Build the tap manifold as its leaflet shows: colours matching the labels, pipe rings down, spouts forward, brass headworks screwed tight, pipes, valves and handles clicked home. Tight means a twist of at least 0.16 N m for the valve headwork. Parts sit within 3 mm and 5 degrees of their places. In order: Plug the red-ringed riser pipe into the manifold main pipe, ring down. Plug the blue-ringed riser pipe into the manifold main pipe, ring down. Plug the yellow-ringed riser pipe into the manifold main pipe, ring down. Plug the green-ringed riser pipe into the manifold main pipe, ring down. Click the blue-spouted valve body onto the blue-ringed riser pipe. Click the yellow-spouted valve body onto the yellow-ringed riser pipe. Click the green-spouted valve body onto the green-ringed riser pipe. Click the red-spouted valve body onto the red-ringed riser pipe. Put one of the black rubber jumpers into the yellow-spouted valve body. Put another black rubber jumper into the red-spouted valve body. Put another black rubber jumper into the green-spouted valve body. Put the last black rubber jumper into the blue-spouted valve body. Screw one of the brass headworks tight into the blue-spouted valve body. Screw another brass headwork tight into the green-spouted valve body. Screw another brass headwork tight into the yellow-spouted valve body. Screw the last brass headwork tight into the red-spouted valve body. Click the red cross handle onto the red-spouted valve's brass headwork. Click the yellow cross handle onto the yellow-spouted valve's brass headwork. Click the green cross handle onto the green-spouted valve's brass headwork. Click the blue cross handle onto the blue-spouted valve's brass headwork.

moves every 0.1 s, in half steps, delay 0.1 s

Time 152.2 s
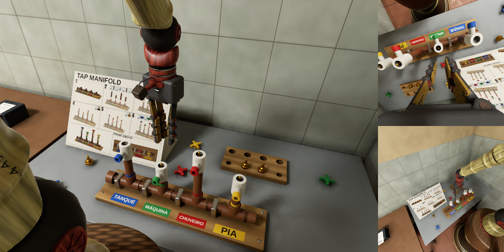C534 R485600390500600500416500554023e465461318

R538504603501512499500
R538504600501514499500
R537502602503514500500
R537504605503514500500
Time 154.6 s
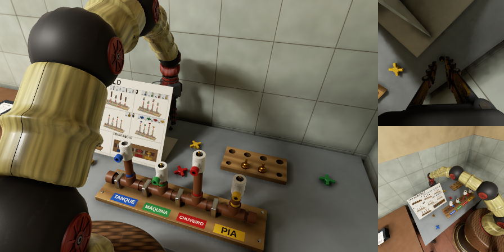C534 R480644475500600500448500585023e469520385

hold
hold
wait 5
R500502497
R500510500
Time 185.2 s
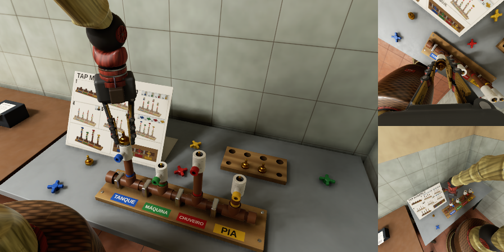C534 R454600385500600500599500512026e425458317

R501498496500540500500
hold
hold
R500498497500496500500
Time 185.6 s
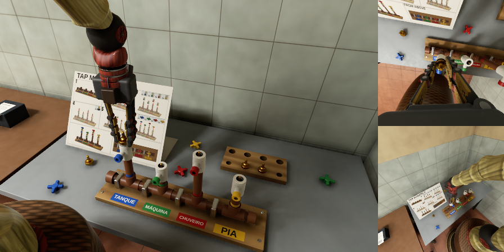C534 R454600385500600500599500488033e425458317

R499496499500474500500
R499496499500444500500
R500496497500414500500
R500498497500392500500
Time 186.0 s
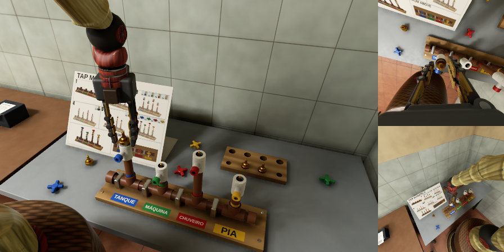C534 R454600385500600500599500514040e424458317

R500498497500380500500
R500498497500378500500
R500498497500378500500
R500496497501380501500
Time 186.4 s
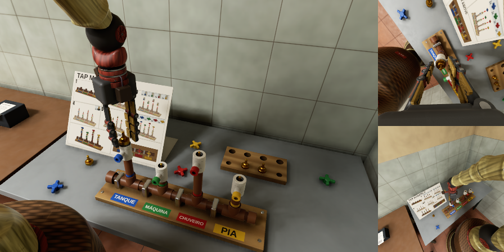C534 R454600385500600500555500584040e424458317

R500496497501380501500
R501496499500378500500
R500498500500378500500
R500498500500378500500
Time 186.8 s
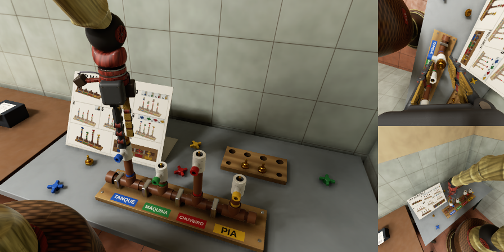C534 R454600385500600500471500596040e424458317

R500498497500378500500
R500498497500378500500
R500496497500380500500
R500496497500380500500
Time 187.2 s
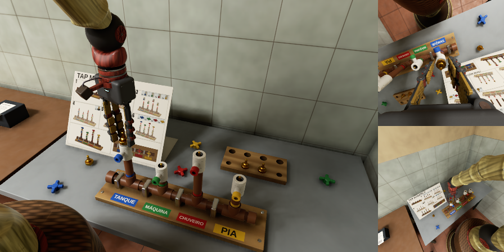C534 R454600385500600500408500540040e424458317

R500498497500378500500
R500498497500378500500
R501498499500378500500
R501496499500378500500
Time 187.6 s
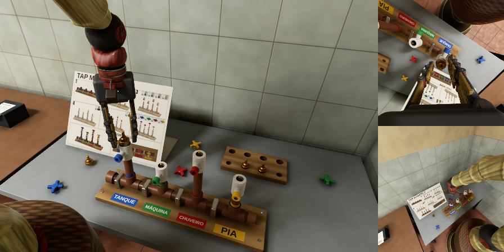C534 R454600385500600500410500456040e424458317

R499498499500380500500
R499498499500380500500
R500498497500378500500e501504501
R500496497501378501500
